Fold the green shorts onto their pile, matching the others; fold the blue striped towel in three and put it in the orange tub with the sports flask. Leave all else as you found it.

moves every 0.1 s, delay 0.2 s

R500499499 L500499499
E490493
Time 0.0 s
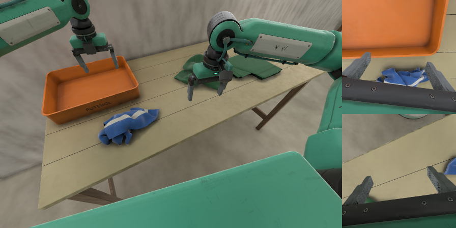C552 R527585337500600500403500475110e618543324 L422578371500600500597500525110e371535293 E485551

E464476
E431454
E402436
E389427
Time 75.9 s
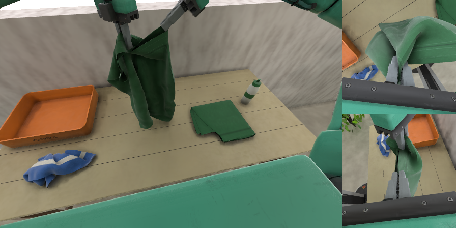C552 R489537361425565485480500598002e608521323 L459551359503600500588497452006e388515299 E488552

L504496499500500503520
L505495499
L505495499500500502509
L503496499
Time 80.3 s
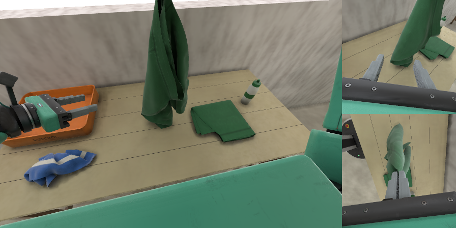C552 R488513361497600499480500598002e567485317 L430576320555542572579500439060e333554215 E488552

hold
R502499498 L502499499
R503499498 L503499500
hold
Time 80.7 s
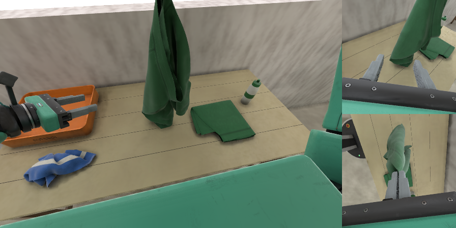C552 R488513361497600499479500598002e567485317 L430576320555542572579500439060e333554215 E488552

hold
hold
hold
hold
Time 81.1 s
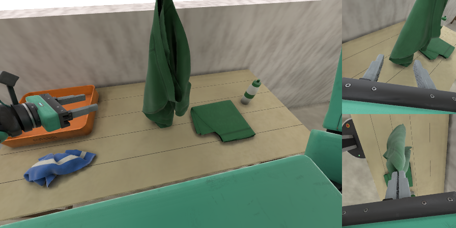C552 R488513361497600499479500598002e567485316 L430576320555542572579500439060e333554216 E488552

hold
hold
hold
hold
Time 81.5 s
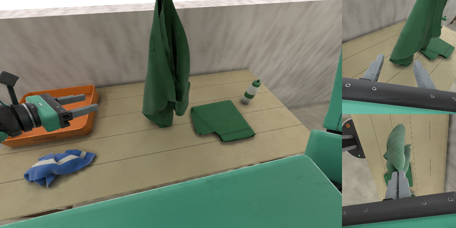C552 R488513361497600499479500598002e567485317 L430576320555542572579500439060e333554216 E488552

hold
hold
hold
hold
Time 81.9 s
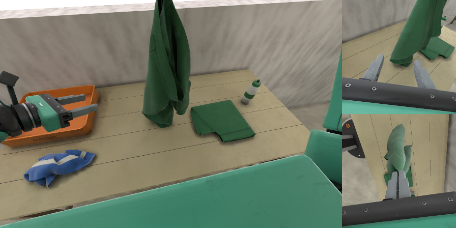C552 R488513361497600499479500598002e567485317 L430576320555542572579500439060e333554216 E488552

R502498499500504500500 L504499501501500500500
R502498500501508501500 L506500503502500499500
R502497501501511501500 L507501505
R502497502500513501500 L508502506501500499500
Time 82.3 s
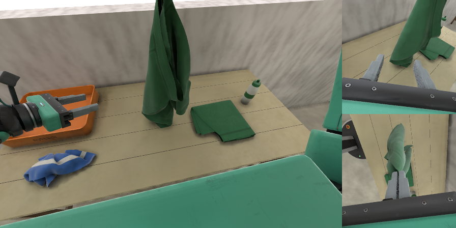C552 R488513361497600499483500599002e567485317 L431576321555541572579500439060e333554216 E488552

R502497502500514501500 L508502506502501499500
R502497502501514501500 L508502507502501499503
R502496502501515501500 L508501507502500499500
R502496502501515501500 L509501506502500498500e501501515
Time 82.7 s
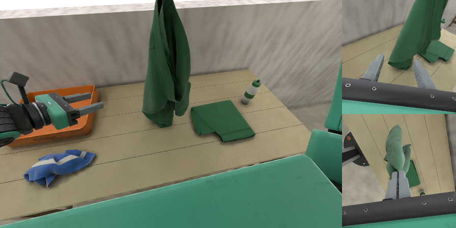C552 R489512363496600501505499600002e567484315 L434577324557538573579500438063e333555222 E488552

R502497502500515501500 L508501506e501500514
R502497502500514501500e497496496 L508501507501500499500e501502515
R502497502501514501500 L508502507502500499500e502503515
R502496502501515501500 L509502507502500499500e502506515
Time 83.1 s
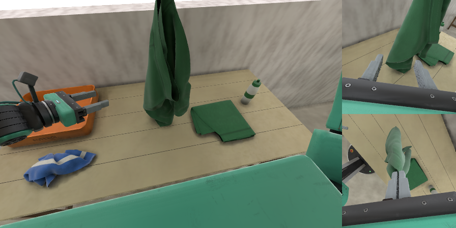C552 R489511364495600502526499597002e567482314 L437578328558536573579500438063e333556228 E488552

R503497501501515501500 L509502506502500499500e501505514
R503497502501514501500 L508502507502500499500e501506513
R502497502500514501500 L508501507502500499500
R502496503500515501500 L508501507501500498503
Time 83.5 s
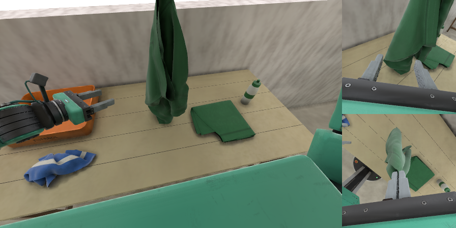C552 R489510365494600505546498589002e566481312 L440579331558533574579500438063e334557233 E488552

R502497502501515501500 L508501507502500499500
R502497501501514501500 L508502507502500499500
R503496501501514501500 L509502506502500499500
R503496502501515502500 L508502506502500499500
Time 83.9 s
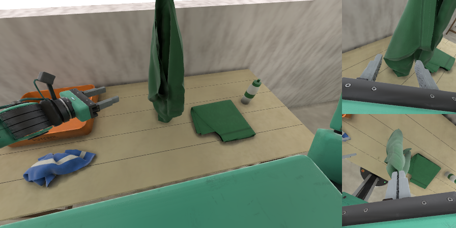C552 R489509367494600506562499578002e566480311 L442580334559530575579500438066e335560237 E488552

R502497502500515502500e496495497 L508502506502500499500
R502497502500515501500 L508501507502500499500
R502497502501514501500 L508501507501500498500
R502497502501514501500 L508502507501500498500
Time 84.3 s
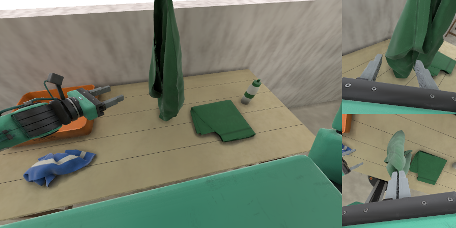C552 R489509368494599508578500563002e565478309 L445581337560527576578500438066e336564242 E488552

R503496502501515501500 L508502507502500499500
R503496502500515501500 L509502507502500499503
R502497502500514501500 L508502506502500499500
R502497502501514501500 L508501506502500499500
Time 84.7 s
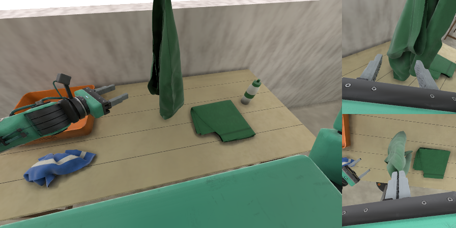C552 R490508369495599511589500545002e564477307 L448582341560524576578500438066e337567246 E488552

R502497502501515501500 L508501507502500499500
R503496501501515501500 L508502507502500499500
R503497502500515501500 L508502507502500499500
R503496502500514501500 L508501506
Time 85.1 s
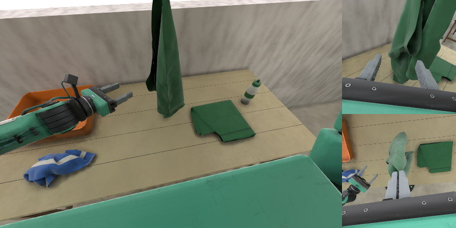C552 R490507371496599512597501522002e562475306 L452584344561521577578500438069e340573252 E488552

R502497502501514501500 L508502506501500499500
R502497502501514501500 L508502507502500498500
R502497501501512501500 L507501505
R502497500500508501500 L505500503
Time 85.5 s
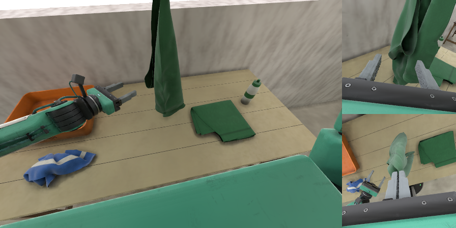C552 R490507372497599514600502504002e561475305 L454585347561519577578500438069e342576254 E488552

hold
R502499499500501500500
hold
hold
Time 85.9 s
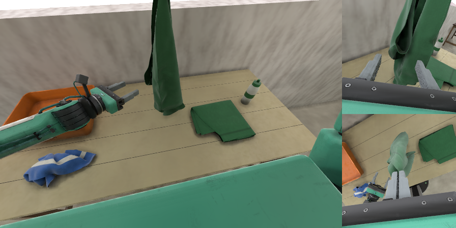C552 R491506373498599514600503494002e560474304 L456585349561517577578500438069e343578256 E488552

hold
hold
hold
hold
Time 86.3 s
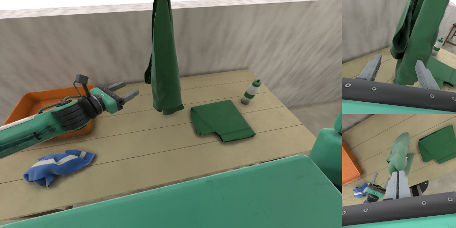C552 R491506373498599514600503494002e560474304 L456585349561517577578500438069e343578256 E488552

hold
hold
R502498499
hold
